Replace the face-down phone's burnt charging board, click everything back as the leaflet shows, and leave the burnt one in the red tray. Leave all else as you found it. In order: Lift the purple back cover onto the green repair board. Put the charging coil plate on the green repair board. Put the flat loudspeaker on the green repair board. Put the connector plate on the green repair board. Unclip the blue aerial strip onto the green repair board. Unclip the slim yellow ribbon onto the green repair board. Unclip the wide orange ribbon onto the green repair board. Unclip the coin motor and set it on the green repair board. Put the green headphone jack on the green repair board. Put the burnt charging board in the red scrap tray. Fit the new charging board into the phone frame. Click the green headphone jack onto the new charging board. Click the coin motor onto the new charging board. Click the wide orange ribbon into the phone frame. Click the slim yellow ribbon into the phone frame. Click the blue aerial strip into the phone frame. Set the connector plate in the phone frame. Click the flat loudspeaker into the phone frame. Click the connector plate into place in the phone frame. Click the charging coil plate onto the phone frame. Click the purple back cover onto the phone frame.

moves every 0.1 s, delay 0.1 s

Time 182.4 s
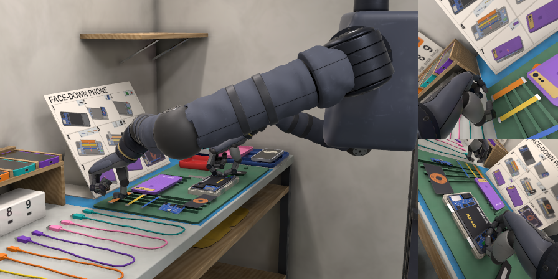C512 R509605626496600500400496493000t517537606i519554608m506543574r490540566l479539560e610581643 L438604572494600503591507460011t517472606i517435608m506456574r490460566l479461559e487545484

Rt500500499i500498499m500501500r500500499l500500499
Rt501501498i501497498m501500497r500500497l500500497
Rt501503499
Rm500500497r500500497l501501497
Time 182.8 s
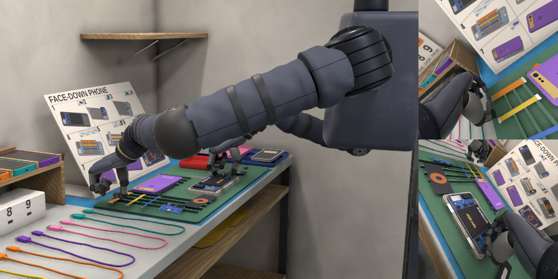C512 R509605626496600500400496493000t517537606i519552608m506543573r490540565l478539558e610581643 L438604572494600503591507460011t517472606i517435608m506456574r490460566l479461559e487545484

Rm500500497r500500497l501501498
Ri500497499m500500497r500500497l501501498
Rm500500497r500501498l500501498
Rm500501498r500501498
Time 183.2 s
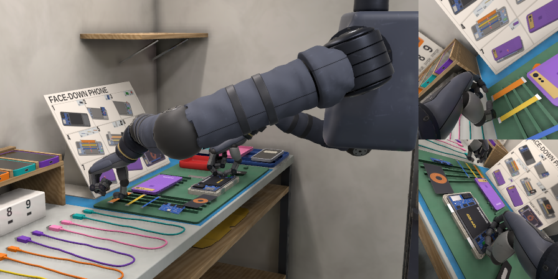C512 R509605626496600500400496493000t518537606i520552608m506543568r490540561l479540555e610581643 L438604572494600503591507460011t517472606i517435608m506456574r490460566l479461559e487545484

hold
R500499500
R500498500
R500496500
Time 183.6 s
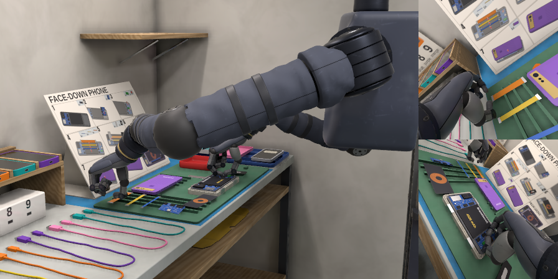C512 R509605626496600500400496493000t518537606i519552608m506544566r490541560l479541554e610581643 L438604572494600503591507460011t517472606i517435608m506456574r490460566l479461559e487545484

R500493500
R500491500
R500491500
hold
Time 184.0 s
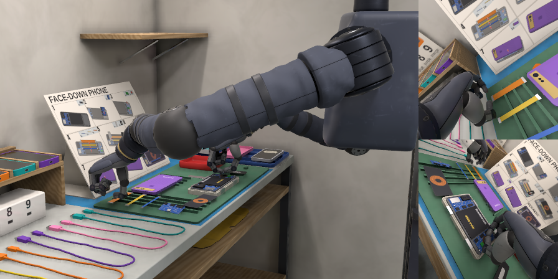C512 R509602626496600500400496493000t518537606i519552608m506544566r490541559l479541554e609581644 L438604572494600503591507460011t517472606i517435608m506456574r490460566l479461559e487545484

hold
hold
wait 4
R500493500
R500487500
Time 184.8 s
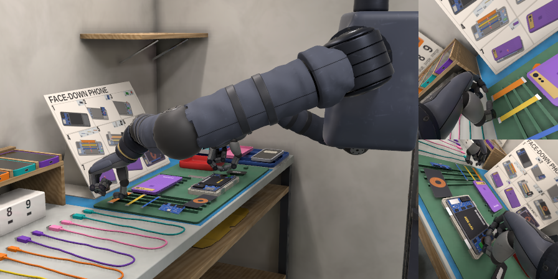C512 R509601626496600500400496493000t518537606i519552608m506544566r490541559l479541554e608580645 L438604572494600503591507460011t517472606i517435608m506456574r490460566l479461559e487545484

R498488500500497500500
R496492500500493500500
R493496501500488500500
R490499501500484500500
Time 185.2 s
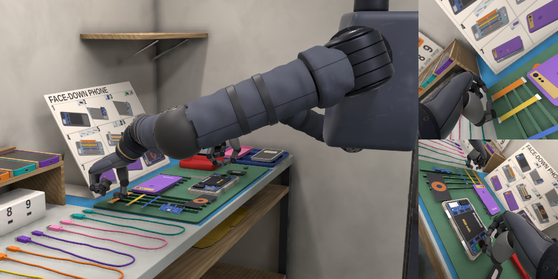C512 R508597626496600500401496486000t518537606i519552608m506544566r490541559l479541554e605578648 L438604572494600503591507460011t517472606i517435608m506456574r490460566l479461559e487545484

R488500500499481500500
R488500500499481500500
R488499501500481500500
R488500501500481500500
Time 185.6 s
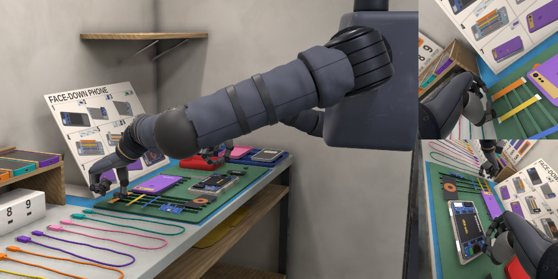C512 R503597626497600498408496460000t518537606i519552608m506544566r490541559l479541554e599574654 L438604572494600503591507460011t517472606i517435608m506456574r490460566l479461559e487545484

R488500501499481501500
R489500500499482501500
R489499500500482500500
R488500500500481500500
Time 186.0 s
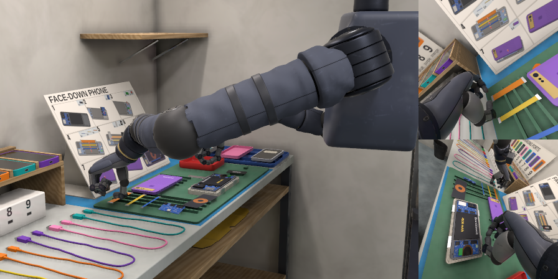C512 R498597627497600497423495437000t518537606i519552608m506544566r490541559l479541554e590572656 L438604572494600503591507460011t517472606i517435608m506456574r490460566l479461559e487545484

R488503501500481500500
R488507500500482500500
R489512500500483500500
R490515500500484501500
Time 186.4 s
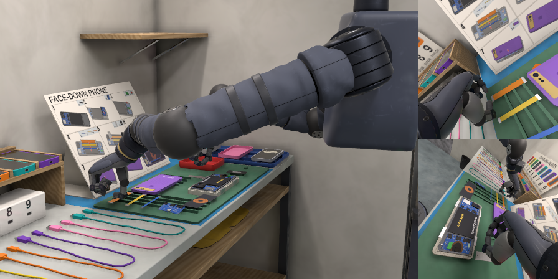C512 R494598627498600497440496420000t518537606i519552608m506544566r490541559l479541554e582571656 L438604572494600503591507460011t517472606i517435608m506456574r490460566l479461559e487545484

R493517500500489501500
R496517501500493500500
R498514500
R500510500
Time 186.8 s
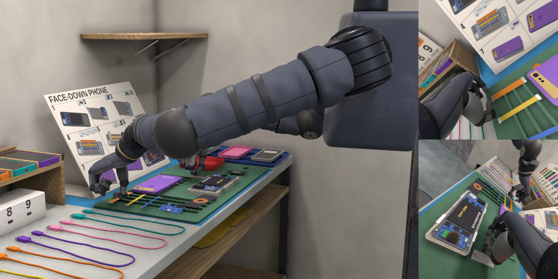C512 R491605627498600496455495411000t518537606i519552608m506544566r490541559l479541554e576571654 L438604572494600503591507460011t517472606i517435608m506456574r490460566l479461559e487545484

R501507500
R500505500
R500504500
R500504500
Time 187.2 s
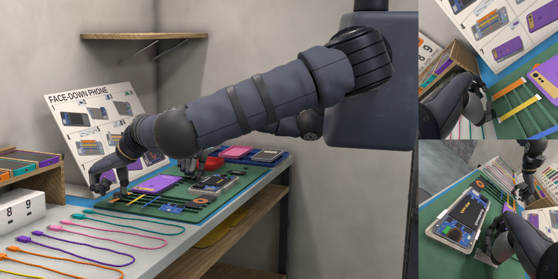C512 R490609627498600496456495410000t518537606i519552608m506544566r490541559l479541554e576572653 L438604572494600503591507460011t517472606i517435608m506456574r490460566l479461559e487545484

hold
hold
hold
hold
hold
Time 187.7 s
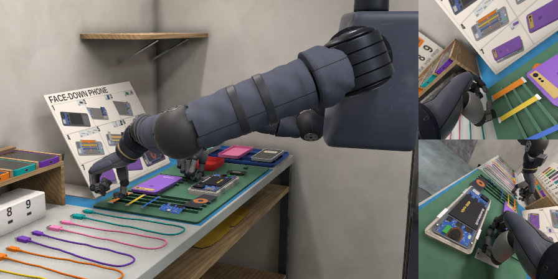C512 R490609627498600496456495410000t518537606i519552608m506544566r490541559l479541554e577572653 L438604572494600503591507460011t517472606i517435608m506456574r490460566l479461559e487545484

Rt500501499i500498499
Rt500501500i500499500
Rt500498500i500502500
Rt500497500i500503500
Rt500495502i500504500
Rt500494500i499509500m500500502r500500502l500499501
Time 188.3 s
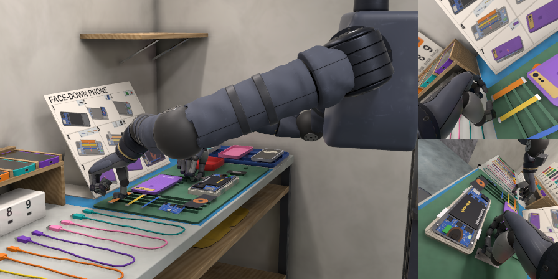C512 R490610627498600496456495410000t518534606i519554608m506544567r490541559l479541554e577572653 L438604572494600503591507460011t517472606i517435608m506456574r490460566l479461559e487545484

Rt500497501m500499505l500498503
Rt500498500i499505500m500500505l500499504
Rt500501500m500500505r500500502l500499504
Rl500500502
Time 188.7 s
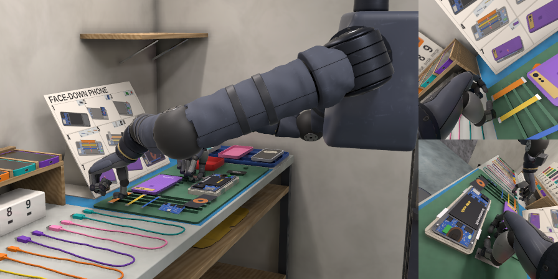C512 R490610627498600496456495410006t518531606i518562608m506544572r490541562l478539558e577572653 L438604572494600503591507460011t517472606i517435608m506456574r490460566l479461559e487545484

R499500499r500500502l501500502
R499499498r500500502
R499498497m500500501
R499497497r500500502
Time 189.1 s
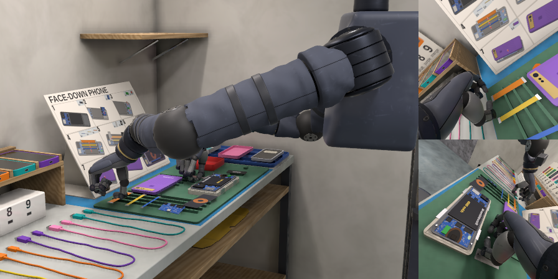C512 R490610626498600496456495410006t518532606i518562608m506544574r490541564l479539559e576572653 L438604572494600503591507460011t517472606i517435608m506456574r490460566l479461559e487545484

R499498497
R498498497
R498499496
R498499496
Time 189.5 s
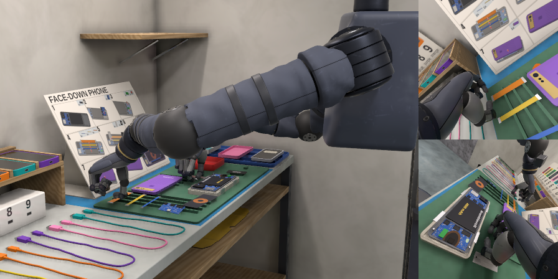C512 R489609625498600496456495410006t518532606i518562608m506544574r490541566l479539560e576573652 L438604572494600503591507460011t517472606i517435608m506456574r490460566l479461559e487545484

R499499497
R499499498
R500497499
R500494500
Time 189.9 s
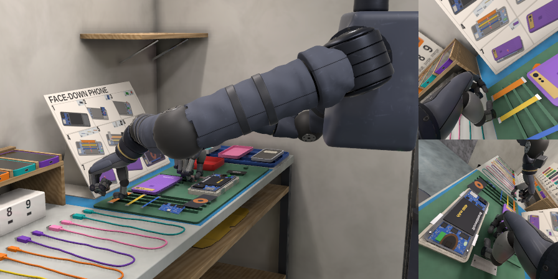C512 R489608624498600496456495410006t518532606i518562608m506544574r490541566l479539560e575573652 L438604572494600503591507460011t517472606i517435608m506456574r490460566l479461559e487545484

R501492502
R502493503
R502495503
hold
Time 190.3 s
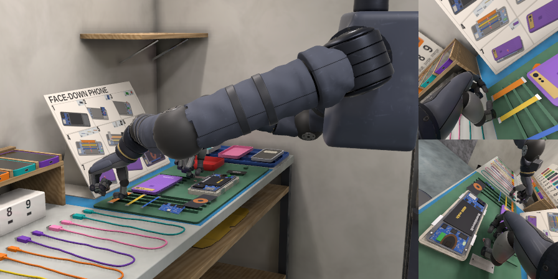C512 R489606625498600496456495410006t518532606i518562608m506544574r490541566l479539560e575572653 L438604572494600503591507460011t517472606i517435608m506456574r490460566l479461559e487545484

R500499500
hold
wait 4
R500488500t500497501i500503500
R502477500
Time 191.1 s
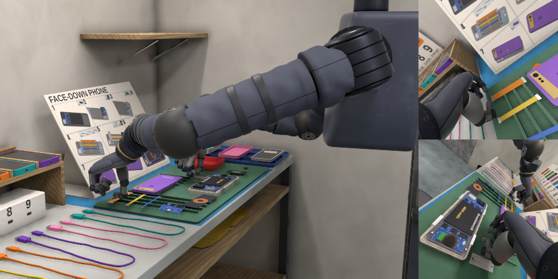C512 R489605625498600496456495410006t518532606i518562608m506544574r490541566l479539560e575572653 L438604572494600503591507460011t517472606i517435608m506456574r490460566l479461559e487545484

R507477501t500498500
R516484501
R529492501501501499500e526500507
R539498501501502499500
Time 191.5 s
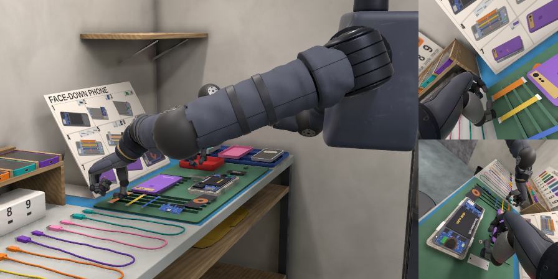C512 R494596625498600496456496410010t518530606i518565608m506544574r490541566l479539560e580569657 L438604572494600503591507460011t517472606i517435608m506456574r490460566l479461559e487545484

R542503501501502499500
R538505501501502499500
R527507501
R517509500500501499500
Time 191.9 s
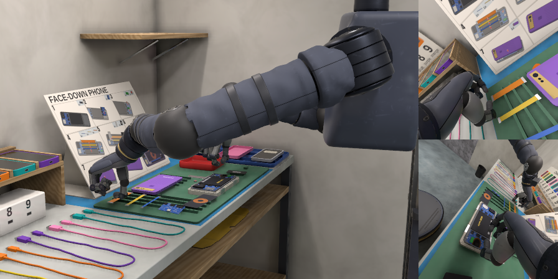C512 R509597626499600498453498412010t518530606i518565608m506544574r490541566l479539560e593568659 L438604572494600503591507460011t517472606i517435608m506456574r490460566l479461559e487545484

R507509500
R502507500
R500504500500500500500
hold
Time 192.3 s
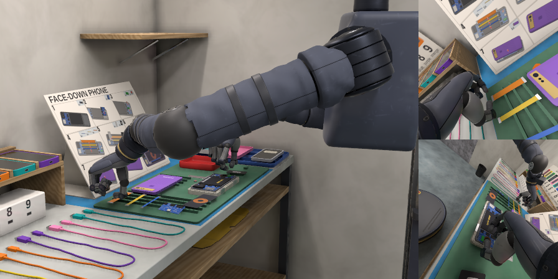C512 R514601626499600498452498412010t518530606i518565608m506544574r490541566l479539560e599568660 L438604572494600503591507460011t517472606i517435608m506456574r490460566l479461559e487545484

hold
hold
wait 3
R500506500
R500512500
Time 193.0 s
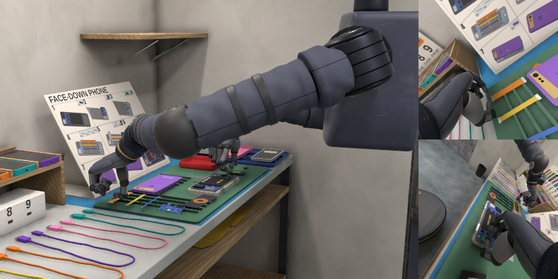C512 R514602626499600498452498412010t518530606i518565608m506544574r490541566l479539560e599568659 L438604572494600503591507460011t517472606i517435608m506456574r490460566l479461559e487545484

R501512500
R500508500
R500505500
R500504499
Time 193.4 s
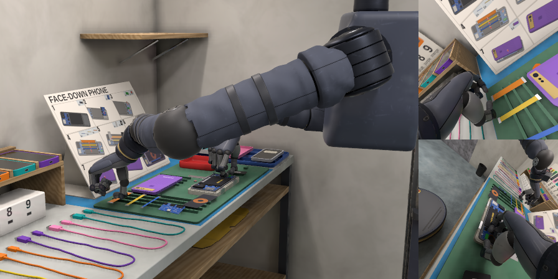C512 R513606626499600498452498412009t518530606i518565608m506544574r490541566l479539560e600569658 L438604572494600503591507460011t517472606i517435608m506456574r490460566l479461559e487545484

Ri499500500
Ri499500500
hold
R500502500t500499501
Rt500504501i500496501
hold
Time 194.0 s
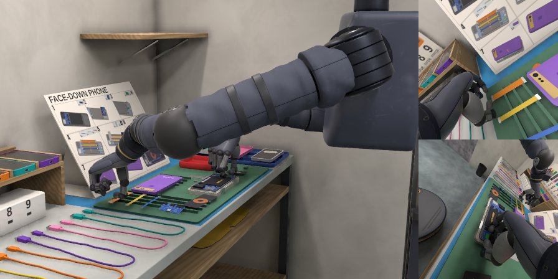C512 R514606626499600498452498412009t517530606i518564608m506544574r490541566l479539560e600569658 L438604572494600503591507460011t517472606i517435608m506456574r490460566l479461559e487545484

Ri501495500
Rt500503500i501495500
Ri501495500
R500502499i500499500
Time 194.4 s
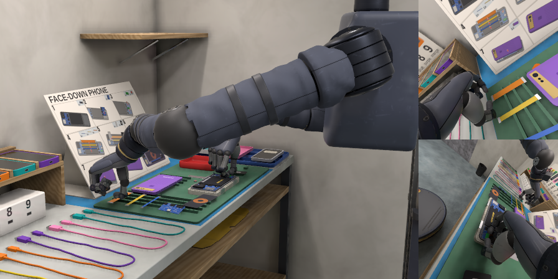C512 R513606626499600498452498412002t517534606i519559608m506544574r490541566l479539560e600569658 L438604572494600503591507460011t517472606i517435608m506456574r490460566l479461559e487545484

Rt500503500
Rt501503498i501496497m500500499r500500499l500500499
Ri501495498m500500498r500500498l500500498
R500501499m500500497
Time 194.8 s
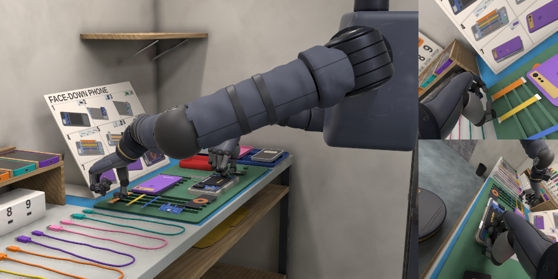C512 R513606626499600498452498412002t518534606i519559608m506544573r490541565l479539559e600569658 L438604572494600503591507460011t517472606i517435608m506456574r490460566l479461559e487545484

R501499499t500503499i500494498m500500497r500500498l500500498
R501498500t500504498m500500497r500500498
R501497500t501505498i501493497l500501498
R500496500t501506497i502492496m500500498r499501498
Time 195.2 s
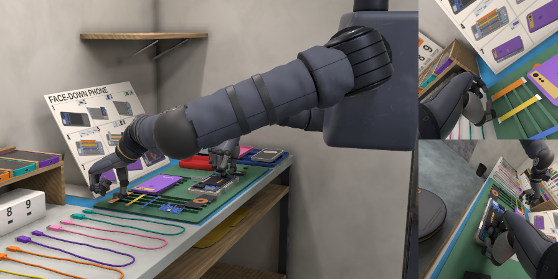C512 R514606626499600498452498412002t517534606i518558609m507544570r491541563l479539557e600569658 L438604572494600503591507460011t517472606i517435608m506456574r490460566l479461559e487545484

R500495500t501507496i502491495
R501495500t501509496i502491495m500500498l500500499
R501496500i501490495r500500499
R500498500t500510495i501490494r500500498l501500499
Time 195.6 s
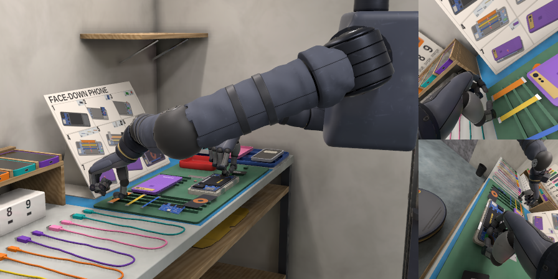C512 R514604626499600498452498412002t518534606i519558609m507544568r490541561l478540555e599569659 L438604572494600503591507460011t517472606i517435608m506456574r490460566l479461559e487545484

Ri502489494m500500499l501500499
Rt501511494i502489493l500500499
hold
Rt501512493i502488492m500501498r500501499l500501499
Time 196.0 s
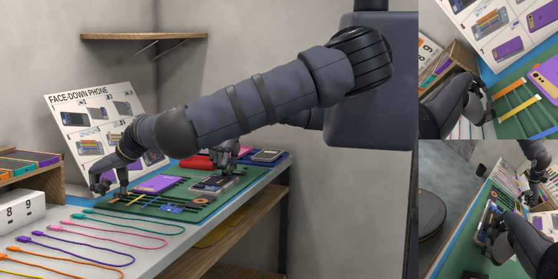C512 R514603626499600498452498412002t517533607i518557609m507544567r490541559l478540554e599569659 L438604572494600503591507460011t517472606i517435608m506456574r490460566l479461559e487545484

R500499500r500501498l501501498
R500497500t501511495i502489494m500501497r500501498
R500494500t501509495i502491494r500501498l500500498
R500492500t501508496i502492495r500501498
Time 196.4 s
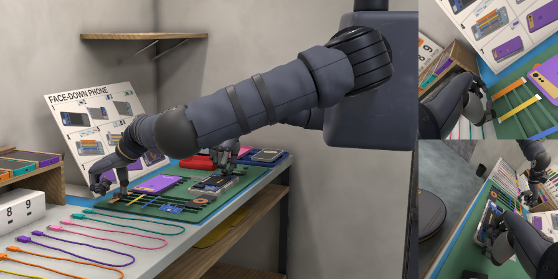C512 R514602626499600498452498412003t517533607i518557609m507545564r490542557l479541552e599568659 L438604572494600503591507460011t517472606i517435608m506456574r490460566l479461559e487545484

R500494500m500500499
Rt500507497i500493496l500501499
hold
Rt500506497
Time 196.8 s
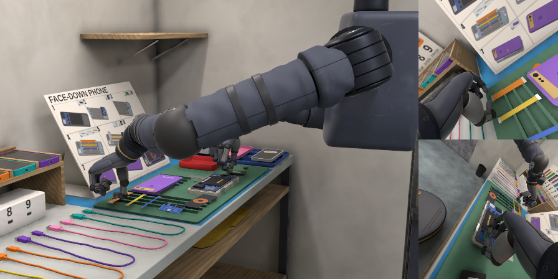C512 R514601626499600498452498412003t518533607i519557609m507545563r490543556l478542551e599568660 L438604572494600503591507460011t517472606i517435608m506456574r490460566l479461559e487545484

hold
Ri501494497
hold
hold
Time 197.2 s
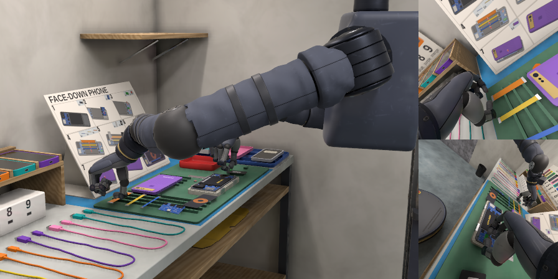C512 R514601626499600498452498412003t517533607i518557609m507545563r490543556l478542551e599568660 L438604572494600503591507460011t517472606i517435608m506456574r490460566l479461559e487545484

R500493500
R500488501
R498488507
R497493515
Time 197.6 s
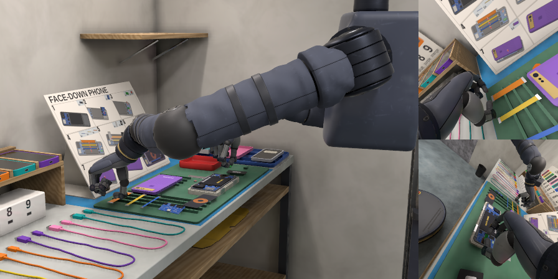C512 R513598626499600498452498412003t517533607i518557609m507545563r490543556l478542551e599567660 L438604572494600503591507460011t517472606i517435608m506456574r490460566l479461559e487545484

R493500529
R490506540
R490512543
R491517538
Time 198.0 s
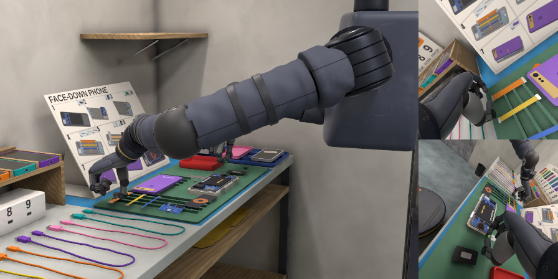C512 R510598640499600498452498412003t517533607i518557609m507545563r490543556l478542551e597565662 L438604572494600503591507460011t517472606i517435608m506456574r490460566l479461559e487545484

R494519527
R496518516
R498514507
R499510502
